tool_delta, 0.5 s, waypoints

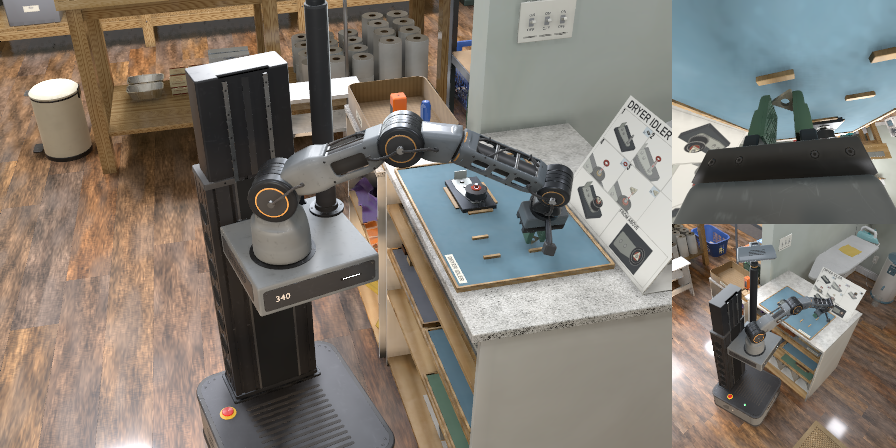R 420 1031 1494, -6 92 39, -99 0 -14, 22. Base. Camera 1076, -2 55 83, 100 4 0

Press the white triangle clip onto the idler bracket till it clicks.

R324560525499541496478 B500500500
